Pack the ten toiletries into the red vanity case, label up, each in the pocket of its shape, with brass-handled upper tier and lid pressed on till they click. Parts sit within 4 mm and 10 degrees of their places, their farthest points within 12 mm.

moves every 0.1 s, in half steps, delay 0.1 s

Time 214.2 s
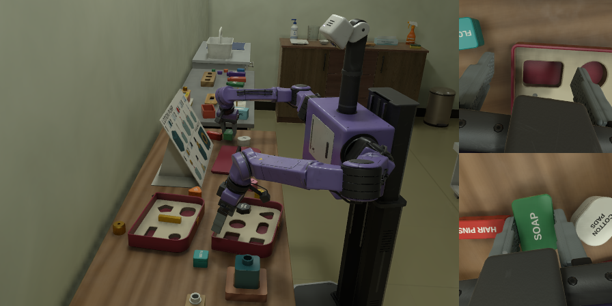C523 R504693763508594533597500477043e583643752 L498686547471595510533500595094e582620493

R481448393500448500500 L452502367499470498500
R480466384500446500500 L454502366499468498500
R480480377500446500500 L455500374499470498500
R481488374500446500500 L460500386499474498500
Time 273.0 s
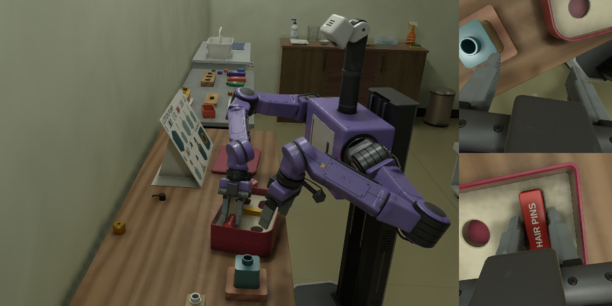C523 R507687555490592463403500526032e516623659 L534665524478596519564499577058e620642487

R495426558502508499538e496454557 L472510604
R493434597502514499500e493450590 L467514630
R491454627504516500500e494456613 L465516646
R490476647506518498500e499464631 L467518652
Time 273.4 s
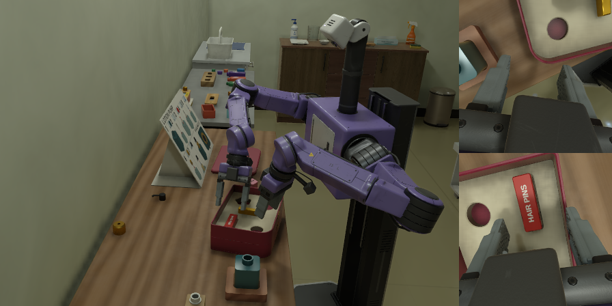C523 R506678564488592464405500530070e516618665 L530666538478596518563499577058e614633486

R489490657505518497500e506474639 L472518656
R491498660505518497500e514484643 L480518658501500502500e387386549
R491500660505518497500e524492644 L488518660e382396561
R491502660505518497500e533500643 L498518660e384406575
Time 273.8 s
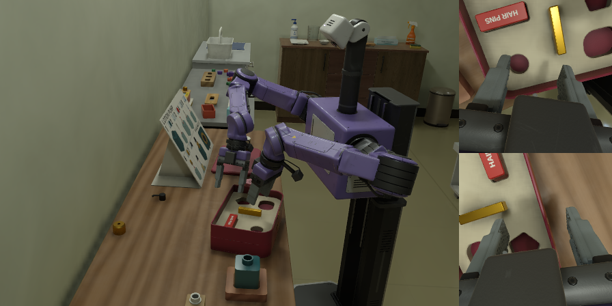C523 R504676588486593467408500539070e516613686 L526669561478596518563500578058e599613491

R491504660505518497500e543506641 L508518661e387414587
R491502660505518497500e554512639 L521518658e395420599
R492504662507518496500e564520637 L531518656e404428609
R492502662507518496500e574528633 L539522653e410434619
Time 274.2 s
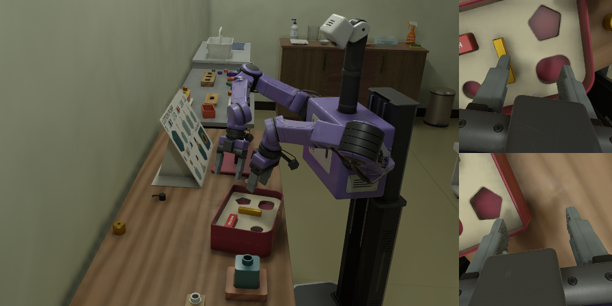C523 R503676615484594470413500549070e525614714 L527672589478596517563500578058e577595508

R494504661507518496500e584536627 L543528653e415444631
R497502659505518497500e595544622 L540544648e417456641
R500502659505518497500e606552613 L535560639e421472648
R506502660505518497500e615562605 L522576616e428492639
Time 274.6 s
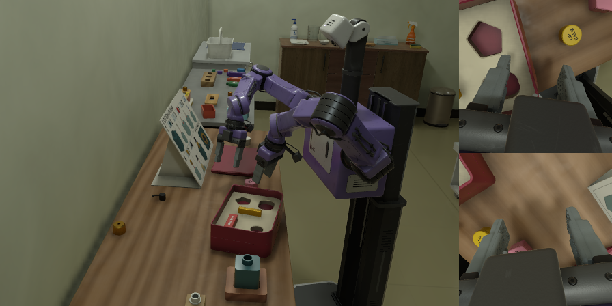C523 R502676637483595474417500556070e534618729 L533677609478596518563501578058e567588523

R509502658507518496500 L512584592e436508619
R511502647505518497500 L503576560
R512502630505516497500 L497560533
R513504601 L495536515
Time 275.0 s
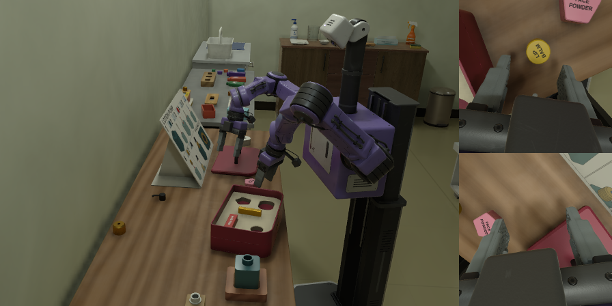C523 R503676661482596477423500563070e553628744 L535689623478596518563500577058e557588543

R510502572503508498500
R507502541
hold
hold
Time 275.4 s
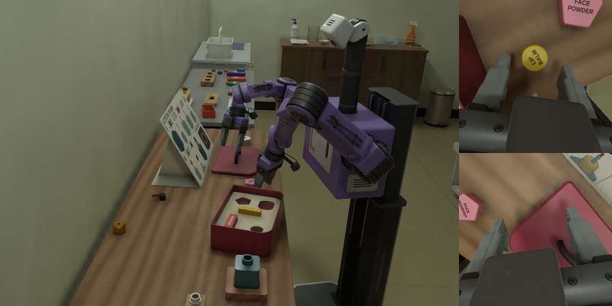C523 R505676672482596479425500567070e565636750 L534692624478596518563500577058e555589547

R499500503502500499500
hold
hold
R503500515502502499500 L498512501
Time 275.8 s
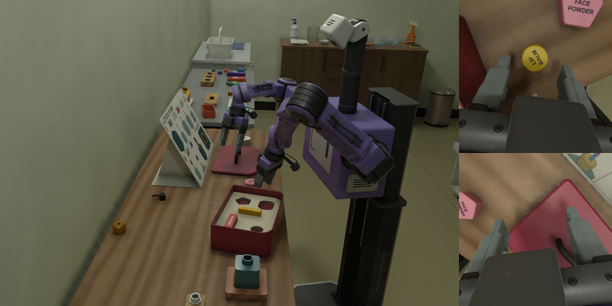C523 R505676673482596480425500567070e565636750 L534692624478596519563500577058e555589547

R508500535502504499500 L495526503
R515500571502510499500 L493540507
R522500605502512499500 L491544508
R528500632502516496500 L493538507e481520522
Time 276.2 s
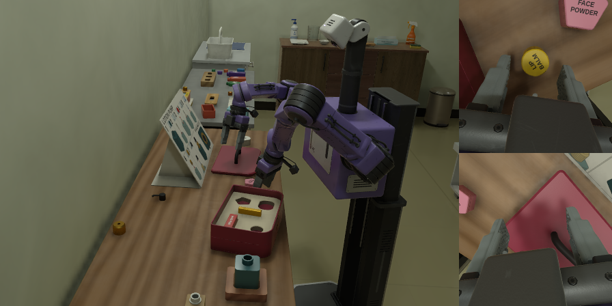C523 R506676679482596481427500569070e569639751 L534696625478596519563500577058e553590549

R534502645504516495500 L494530506
R537502650504518495500 L495518503
R538502652504518495500 L496512500500500500471
R537502643504518495500 L498506501
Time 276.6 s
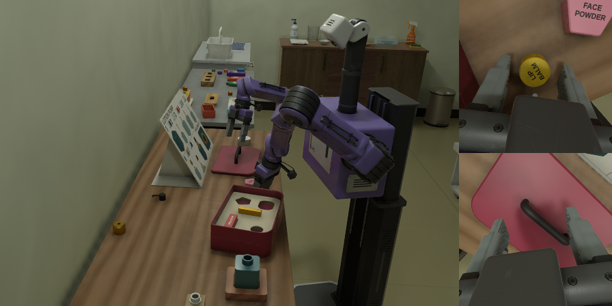C523 R511676703482597484434500575070e591652750 L532701626478596519563500577050e550593552

R533502629504516495500 L500504500
R526502600505512497500 L500504500
R517500570503508498500
R510500541 L500504500500500500493
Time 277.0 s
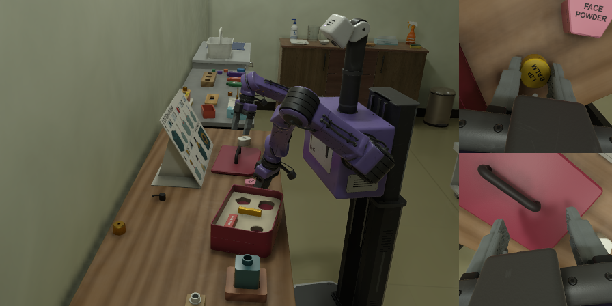C523 R516677720482597486440500580070e599655748 L532701626478596518563500577034e550593552

hold
hold
hold
hold
R501500513500502500500 L500488500
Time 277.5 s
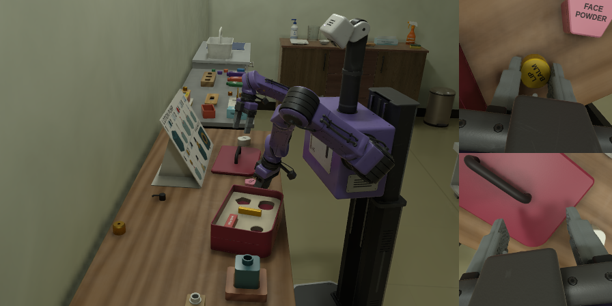C523 R517677723483598487441500581070e601656748 L532701626478596519563500577034e550593552

R505500530502504499500 L499468498
R512500559501508497500 L500430493500502500500e526476459
R521502584502510496500 L499396484e541468434
R527508604502512496500 L498374463500504500500e554468406
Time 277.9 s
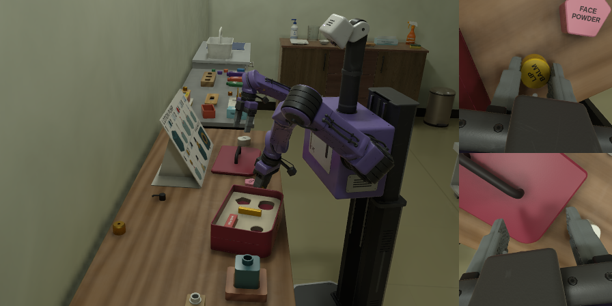C523 R517677729483598488443500582070e603656747 L532695625478596519564500577034e552592551

R527516616503514498500 L495368441500504500500e563476388
R525530617503514498500 L493382412500506500500e572490371
R522544612503514498500e514534484 L492402388e579506361
R516560592502514496500e505540482 L491430368499504498500e583526356
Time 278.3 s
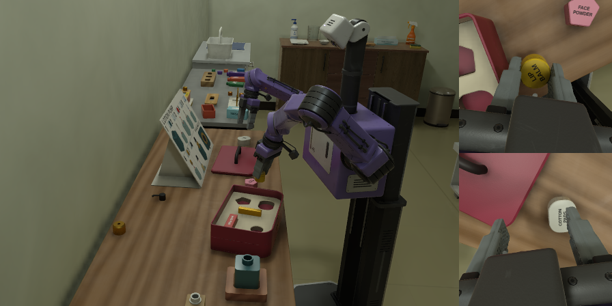C523 R522680748484598490449500586070e607660745 L531674614478595520566500575034e564587529

R508570568502512496500 L490454354499504498500e588544360
R502564539502510496500 L487476347497504499500e592560365
R499550520 L488490344497504499500e597574374
R497530507 L488498341497504499500
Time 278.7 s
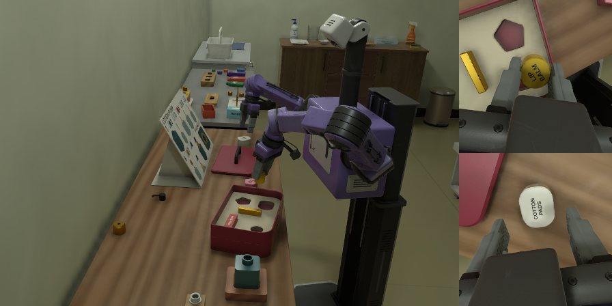C523 R523689757485599491454501589070e607664743 L529668594478595520567500574034e574593512

R498514501501502502500 L490502340499504498500
L488508341499504498500
L489518346
L490536362497504499500
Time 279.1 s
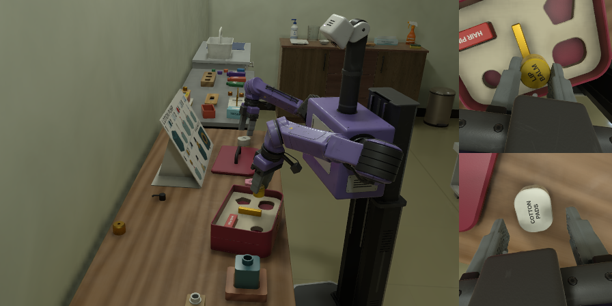C523 R523692757485598492455500589070e607667742 L527668570479596521569499573034e590606495

L492550384
L494554421
L499548453
L500532478
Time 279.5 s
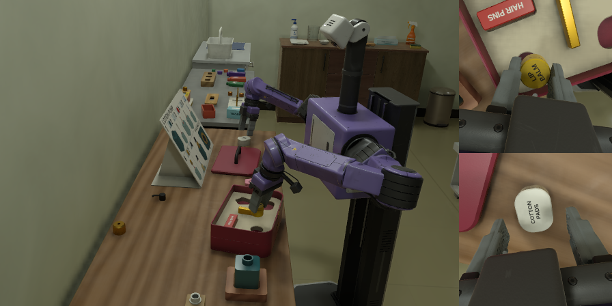C523 R523692757485598492455500589070e607667742 L526675553479596521570500571034e602620488

hold
L501506497500500500500
hold
hold
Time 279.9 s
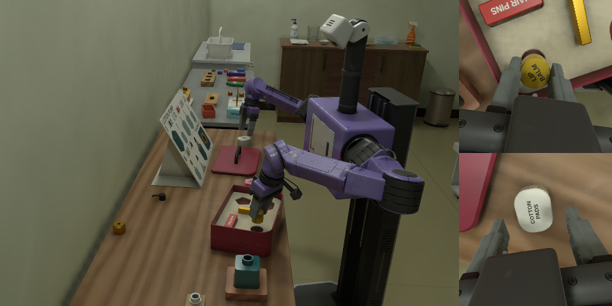C523 R523692757485598492455500589070e607667742 L526678551480596520570500571034e603622488

hold
L500512500
L500524500
L500536500
L499540498
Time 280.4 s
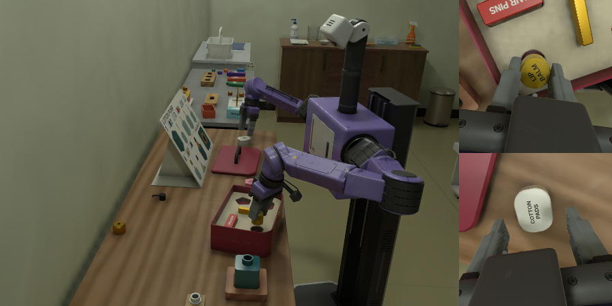C523 R523692757485598492455500589070e607667742 L526680551480596520570500571034e603622488

L500538500
L502534499
L500530500
L500526500
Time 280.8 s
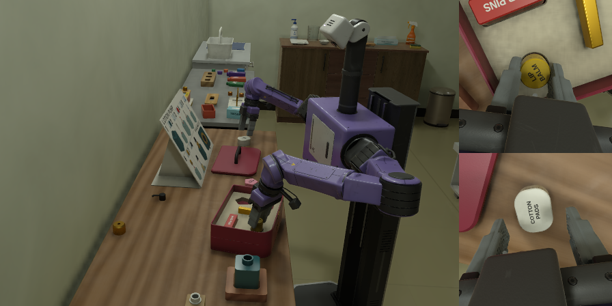C523 R523692757485598492455500589070e607667742 L526686551480596520570500571034e602624487

L500520500e496514498
L500514500500500500510e499510498
L502508499500500500508
hold
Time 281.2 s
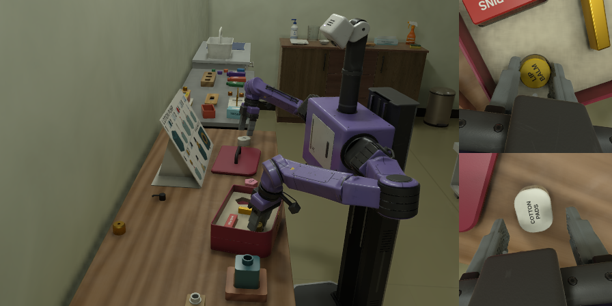C523 R523692757485598492455500589070e607667742 L526689551480596520570500571044e602625487

hold
L500500500
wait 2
R499514498 L500488500
R497528495 L500474500
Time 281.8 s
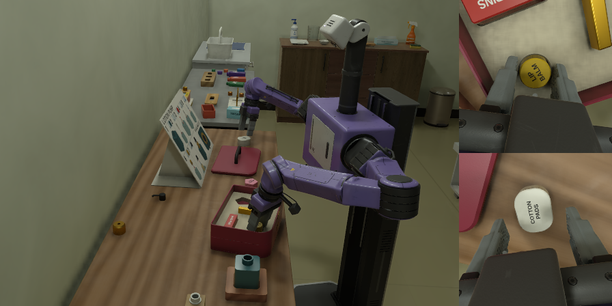C523 R523692757485598492455500589070e607667742 L526689551480596520570500571042e602625487

R496542493 L500448500501506502500
R494546494 L501424502504510502540
R495540496 L503406501505518504540
R496530498 L505396497505522504540
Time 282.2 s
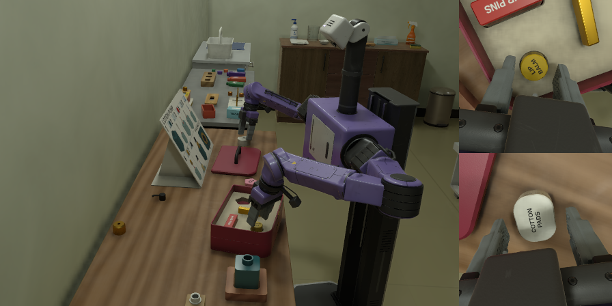C523 R522698756485599492455500589070e608669741 L526681551480595522572500569063e603624487

R498518497 L512404490505522504516
R499510498500500500471 L520416483505522504500
R499506498 L523442480504516502500
R499504498 L521466482502512503500
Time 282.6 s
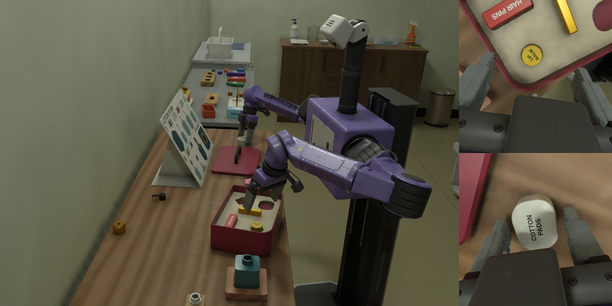C523 R521701756485598492455500589047e608671739 L529666549480594527580500559094e608625487

R500504500 L516486488
hold
R500504500500500500492
hold
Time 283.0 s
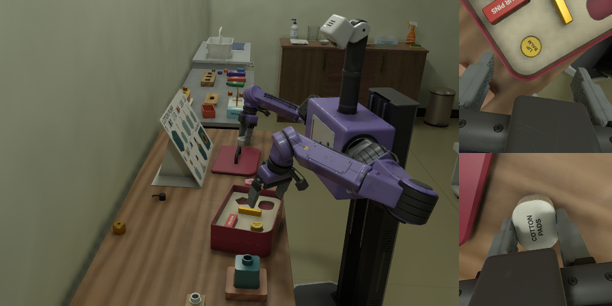C523 R522701756485598492455500589047e608671739 L531664547480594528582500557094e610627487

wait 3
R500488500e496498500
R499470498500498500500e495488508
R499434491500492500500e493466519
R498402478500488500500e489444531 L500500500
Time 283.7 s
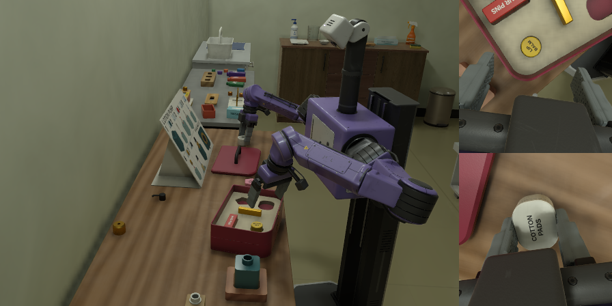C523 R521698756485598492454500589047e607670740 L530664548480594528582500557094e610627487

R497384454500484500500e491432534
R494384428500482500500e484428534
R491402401500480500500e485436529
R489424379499480498500e478444526
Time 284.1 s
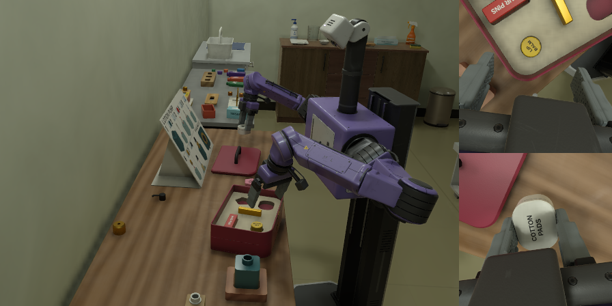C523 R521680747485598491447500585047e606660745 L530664548480594528582500557094e610627487

R488448363499480498500e474456522
R488468356499480498500e462464519
R488484351499480498500e457474518
R488494348497480499500
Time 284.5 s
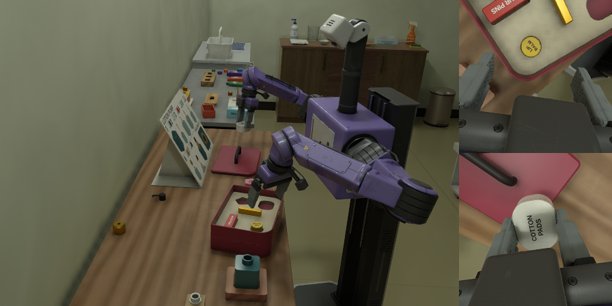C523 R519674729487599490439500579047e602654748 L530664548480594528582500557094e610627487

R488498348498480501500
R490500347498480501500
R490500347498480501500
R493500348497480499500
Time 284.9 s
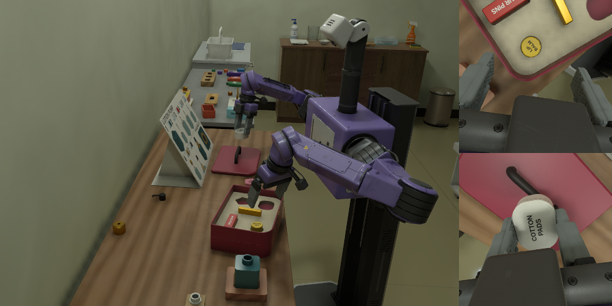C523 R517673705488599489431500572047e593650751 L530664548480594528582500557094e610627487

R497500347497480499500
R500500348497480499500
R505500349498480501500
R510500349498480501500
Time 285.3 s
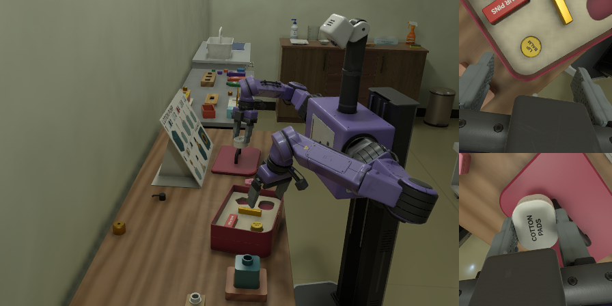C523 R516673679490599487423500563047e571639751 L530664548480594528582500557094e610627487

R514500348498480501500
R521500348498480501500
R526500348498480501500
R530500350498480501500e373426406
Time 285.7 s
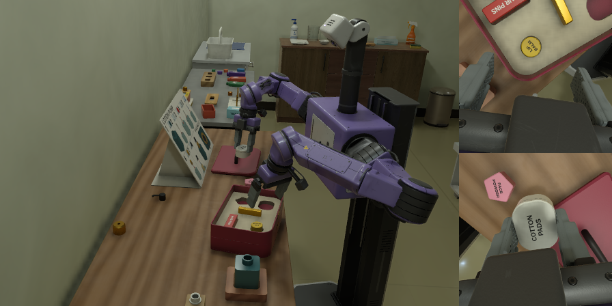C523 R519673656491599486416500555047e550626743 L530664548480594528582500557094e610627487

R533500351497480499500e379434390
R535500351497482499500e389442379
R540500351497480499500e399448368
R541500353497480499500e411454358
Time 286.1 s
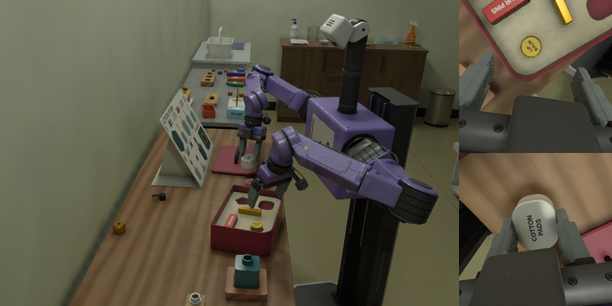C523 R523673636492599486412500547047e535618730 L530664548480594528582500557094e610627487

R541500353498480501500e424460352
R541498353498480501500e438468347
R540500351498480501500e451474346
R539502354497480499500e464484347
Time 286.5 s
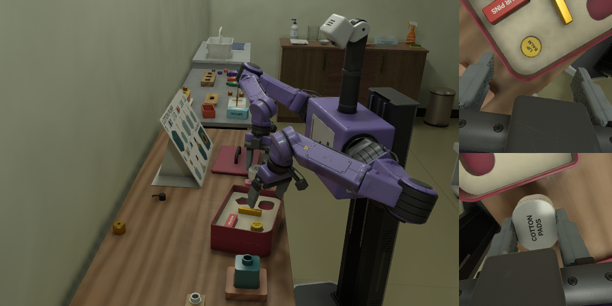C523 R529674613494599485407500537047e522611707 L530664548480594528582500557094e610627487

R537510365497482499500e474496360
R533518381496484500500e483506378
R523526414497488502500e489514412
R515528445497492502500
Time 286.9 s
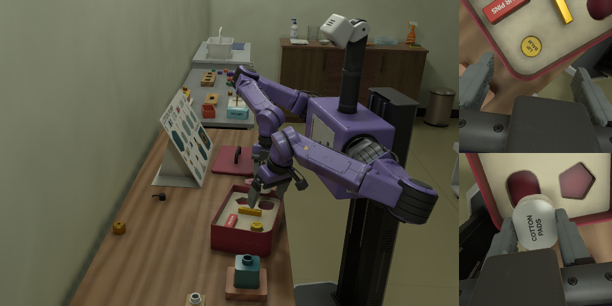C523 R535675593496599484404500528047e517610685 L530664547480594528582500557094e610627487

R504520473
R501512490
hold
hold
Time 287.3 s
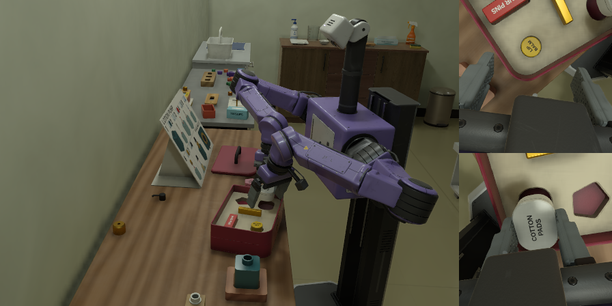C523 R536678588496598483403500526047e516611677 L530664547480594528582500557094e610627487

hold
R500512500
R501524497500498500500
R502536499
R501540497
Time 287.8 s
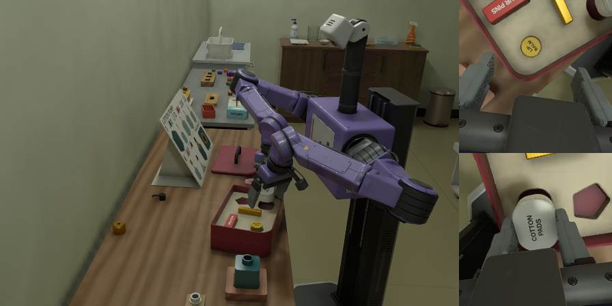C523 R536680588496598483403500526047e516612677 L530664547480594528582500557094e610627487

R500538500
R500534500e494522494
R501528502e493522497
R500524500
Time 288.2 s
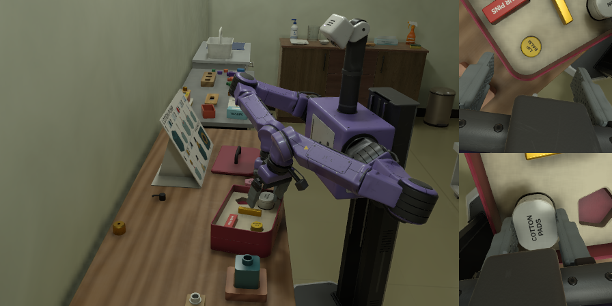C523 R536686588496598483403500525047e515615676 L530664547480594528582500557094e610627487

R500520500
R500514500500500500510
R500508500500500500508
hold
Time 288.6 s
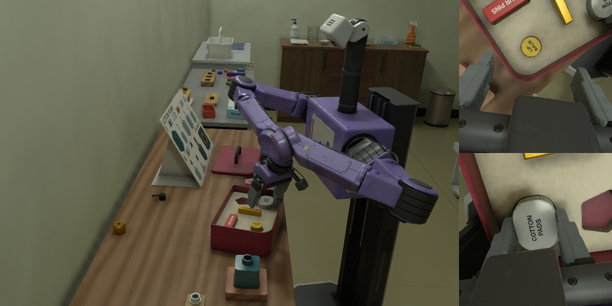C523 R536689588496598483403500525047e515617675 L530664547480594528582500557094e610627487

hold
hold
hold
R500486500 L500502514500500500477
R499468503 L499506532
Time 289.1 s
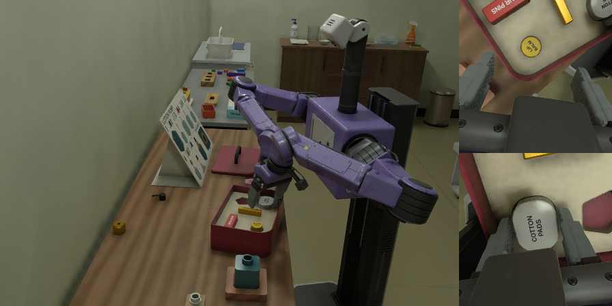C523 R536690588496598483403500525055e514618675 L530664547480594528582500557094e610627487

R491442520 L499512565
R481428545497498499481e509472563 L498518594e442444513
R467434578e511484602 L499522620e421428522
R454452606497496499500e513502632 L498524634e406420534
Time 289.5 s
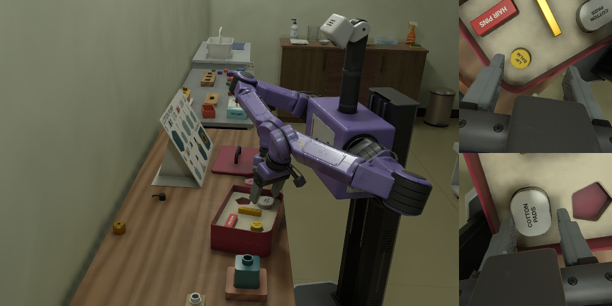C523 R534680592496598482403500524036e516613683 L530666559480594528582500557071e603619488

R446474623497496499500e521518648 L497526640e395414548
R441488630e532528653 L498526641502502499500e390414561
R443496634498498501500e545536654 L498526641e384418575
R444500636498498501500e558540650 L498526641e384426589
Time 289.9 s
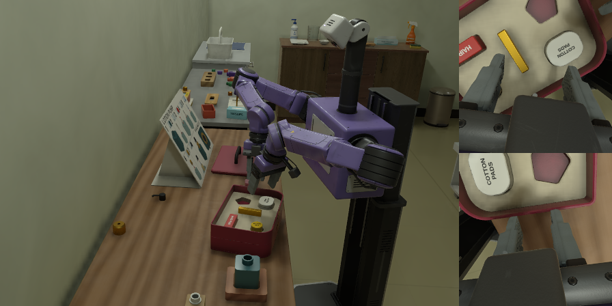C523 R526677609496598480403501523036e518615700 L530670578481594527582500557071e591609494

R448502638497496502500e571544644 L498526641e386434600
R451502638e586546637 L499526643e392444612
R457502640498496501500e597546628 L499526643e398452623
R462502641498496501500e609548618 L499526643e407462629
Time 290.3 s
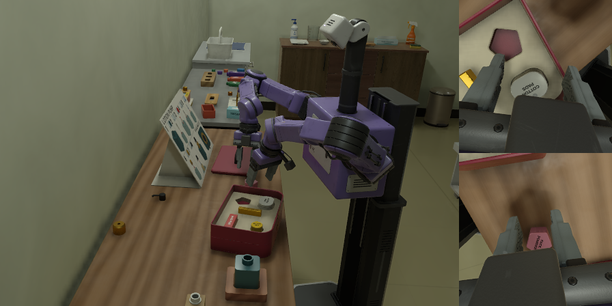C523 R518677630496597478402500521036e528622723 L529674600481594527582500557071e573597509

R469502644 L498528641e416472635
R474502645497498499500 L495530641e422482638
R483500647497498499500 L494538639e430494640
R487500646497496499500 L493546633e439506639
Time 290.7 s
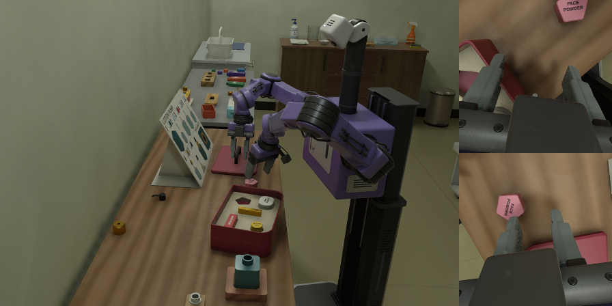C523 R513676655496597476402500519036e551631744 L529679624481594527582500557071e556592535

R494502646498496501500 L492556617e448518626
R499502646498496501500 L490560599e458526608
R504502647498498501500 L489554569e468528580
R506504646497498499500 L492544543
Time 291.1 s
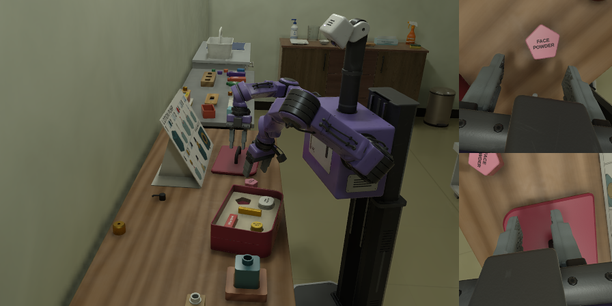C523 R512676675496596474402500517036e567636750 L528687639481594528582500557071e550594550

R509510647497496499500 L494526520
R508518642
R508536623498496501500
R506552598
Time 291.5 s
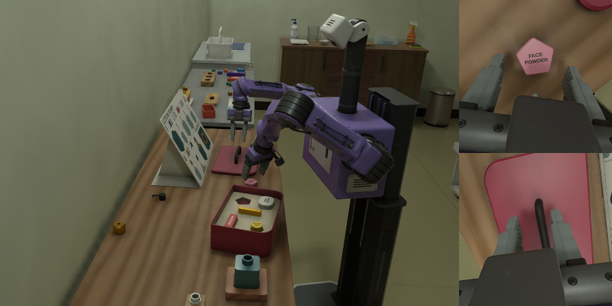C523 R513679699496596472401500516036e589644752 L527691643481594528582500557071e548596556

R503556564
R500548533500498500500
R500530512
hold
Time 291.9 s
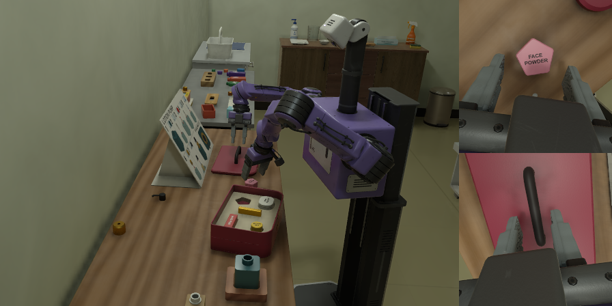C523 R514686707496596471401500514036e594646751 L527691643481594528582500557071e548596556

R500506500
hold
hold
hold
L497514502
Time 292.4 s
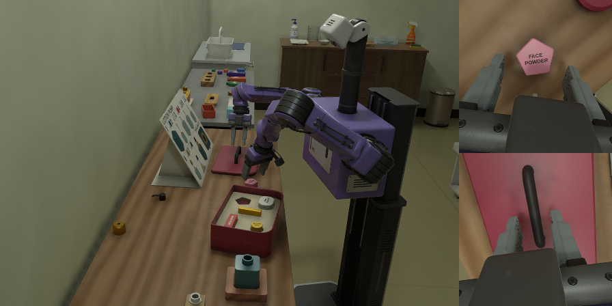C523 R514687707496596471401500514036e594647751 L527691643481594528582500557071e548596556

L494528506
L492542510
L490546511
L492540510
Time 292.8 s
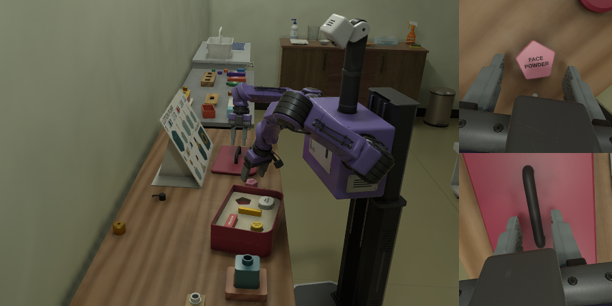C523 R514687707496596471401500514036e594647751 L526695644481594528582500557071e547598558

L494530506
L498520504
L499512503500500500471e495510503
L499506503
